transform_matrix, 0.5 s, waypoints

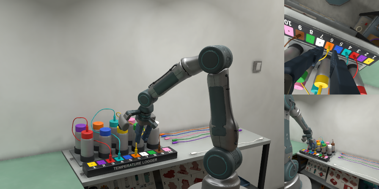R 480 58 143, 29 -5 -96, 14 99 0, 25. Base. Camera -544 979 691, 72 -66 -22, -67 -74 3
matrix: -0.947 0.142 0.287 0.480 0.134 0.990 -0.046 0.058 -0.291 -0.005 -0.957 0.143; gripper: 0.025
base: 0.000 0.000 0.000

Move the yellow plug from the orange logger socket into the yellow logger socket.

matrix: -0.926 0.240 0.292 0.487 0.228 0.971 -0.076 0.058 -0.301 -0.004 -0.954 0.079
